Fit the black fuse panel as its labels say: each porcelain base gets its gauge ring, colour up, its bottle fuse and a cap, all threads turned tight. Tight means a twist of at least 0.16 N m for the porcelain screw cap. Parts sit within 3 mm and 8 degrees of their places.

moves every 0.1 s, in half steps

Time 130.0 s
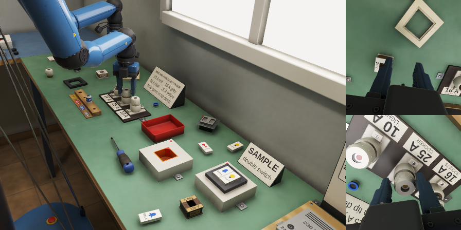C529 R461639544500600500401500516045e431571470 L440625614500600500553500415038e386571555

R500500500500434500500
R500500500500408500500
R498500500500394500500
R498500500500390500500
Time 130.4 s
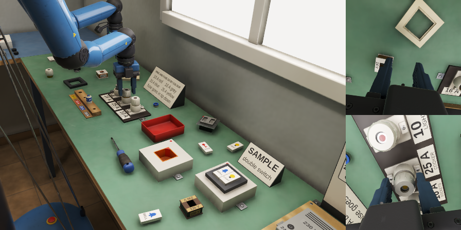C529 R460640544500600500412500453045e431571470 L440625614500600500553500415038e386571555

R500498500500388500500
R500498500500388500500
R500500500500388500500
R500500500500386500500
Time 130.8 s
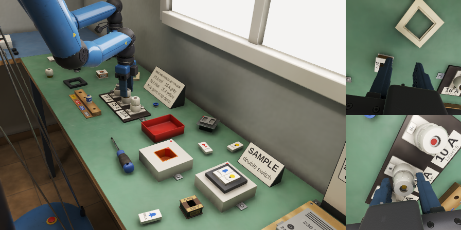C529 R460639544500600500479500402045e431571470 L440625614500600500553500415038e386571555

R500500498500388500500
R500500498500388500500
R500500500500388500500
R500498500500388500500
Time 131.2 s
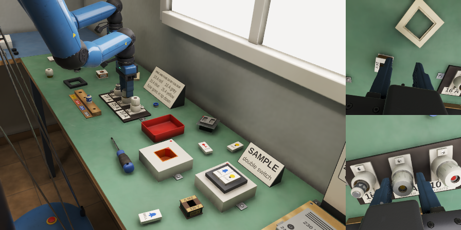C529 R460640544500600500561500421045e431571470 L440625614500600500553500415038e386571555

R500498500500388500500
R500500500500388500500
R500500500500388500500
R498498500500388500500
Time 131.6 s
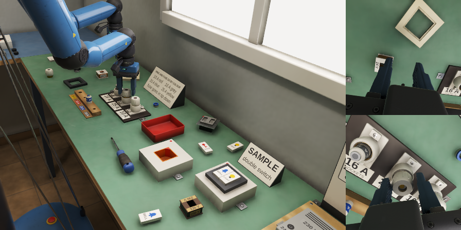C529 R461640544500600500600500495045e431571470 L440625614500600500553500415038e386571555

R498498500500388500500
R500500500500386500500
R500500500500386500500
R500500500500388500500
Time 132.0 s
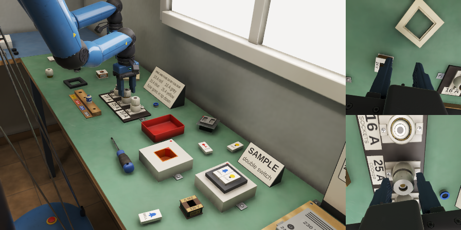C529 R460639544499600500568500574045e431571470 L440625614500600500553500415038e386571555

R500500500500396500460
R500500498500436500460
R500500498500478500460
hold
